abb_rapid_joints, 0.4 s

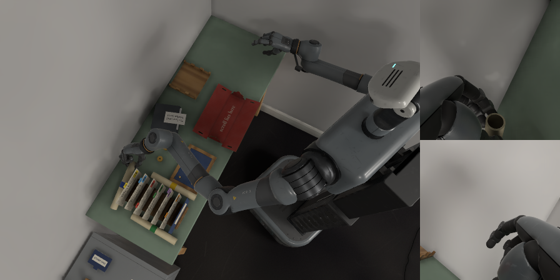R joints -1 29 -21 86 -32 19 56, 602 -173 939, 64 41 -65, 54 36 76, 44, tips 17 5 121, 27 88 122, 6 44 75, -13 41 66. L joints 19 43 -26 66 -3 -66 37, 573 570 871, -29 55 -78, -91 -42 4, 22, tips 17 -28 123, 25 -68 125, 6 -66 123, -14 -43 57. Torso joints 757. Base. Camera 100 537 2267, 23 -19 -95, -66 -76 -1
T_ROB_R: MoveAbsJ [-0.8,29.2,-20.6,86.4,-31.5,19.3,56.2], vmax, fine, tool0;
T_ROB_R: g_MoveTo 44.3;
T_ROB_R: Set_thumb [16.6,4.9,120.7];
T_ROB_R: Set_index [27.4,87.7,121.9];
T_ROB_R: Set_middle [5.6,43.7,75.0];
T_ROB_R: Set_ring [-13.1,40.5,66.3];
T_ROB_L: MoveAbsJ [19.1,43.4,-25.7,66.1,-2.7,-65.5,36.7], vmax, fine, tool0;
T_ROB_L: g_MoveTo 22.0;
T_ROB_L: Set_thumb [16.8,-28.2,123.1];
T_ROB_L: Set_index [25.4,-67.9,124.6];
T_ROB_L: Set_middle [5.6,-65.7,123.5];
T_ROB_L: Set_ring [-13.6,-43.0,56.5];
Set_torso [756.9];
Set_base [0.0,0.0,0.0];

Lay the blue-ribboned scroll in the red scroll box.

T_ROB_R: MoveAbsJ [-0.9,29.1,-20.6,86.4,-31.5,19.3,56.1], vmax, fine, tool0;
T_ROB_R: g_MoveTo 44.6;
T_ROB_R: Set_thumb [16.7,4.7,120.7];
T_ROB_R: Set_index [27.5,87.7,121.9];
T_ROB_R: Set_middle [5.6,43.7,75.1];
T_ROB_R: Set_ring [-13.3,40.6,65.8];
T_ROB_L: MoveAbsJ [19.4,43.3,-25.5,67.9,-2.7,-67.6,36.1], vmax, fine, tool0;
T_ROB_L: g_MoveTo 7.1;
T_ROB_L: Set_thumb [17.8,-37.3,121.2];
T_ROB_L: Set_index [25.5,-62.3,123.4];
T_ROB_L: Set_middle [5.6,-64.4,123.0];
T_ROB_L: Set_ring [-13.4,-43.1,56.5];
